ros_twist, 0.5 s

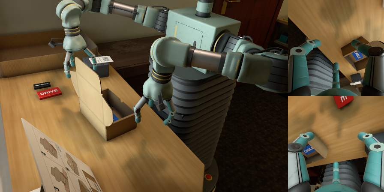R 516 -226 977, -3 11 -99, -88 -48 -2, 123, tips 0 -70 147, 60 35 147, -59 35 147. L 462 213 989, 0 -14 -99, 100 -9 1, 89, tips 0 53 147, 45 -26 147, -45 -26 146. Base. Camera 898 682 1482, -54 -64 -55, -79 61 6

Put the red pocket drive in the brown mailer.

right_twist: {linear: {x: 0.141, y: -0.099, z: -0.062}, angular: {x: -0.11, y: -0.10, z: 1.18}}
right_gripper: {position: 0.104}
right_thumb: {thumb_x: 0.000, thumb_y: 0.002, thumb_z: 0.000}
right_index: {index_x: -0.006, index_y: -0.004, index_z: 0.000}
right_middle: {middle_x: 0.004, middle_y: -0.002, middle_z: 0.000}
left_twist: {linear: {x: 0.000, y: 0.000, z: 0.000}, angular: {x: 0.00, y: 0.00, z: 0.00}}
left_gripper: {position: 0.089}
left_thumb: {thumb_x: 0.000, thumb_y: 0.000, thumb_z: 0.000}
left_index: {index_x: 0.000, index_y: 0.000, index_z: 0.000}
left_middle: {middle_x: 0.000, middle_y: 0.000, middle_z: 0.000}
cmd_vel: {linear: {x: 0.000, y: 0.000}, angular: {z: 0.000}}
